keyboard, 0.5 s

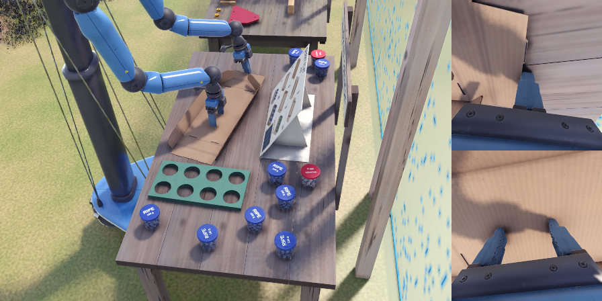R -126 1289 1487, 0 100 0, 37 0 93, 74. L 19 1285 1810, 22 97 -10, 46 -2 89, 0. Base. Camera 1304, -5 71 70, 100 7 0

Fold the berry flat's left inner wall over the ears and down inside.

L> a4 r18 s8 k2 q7 l3
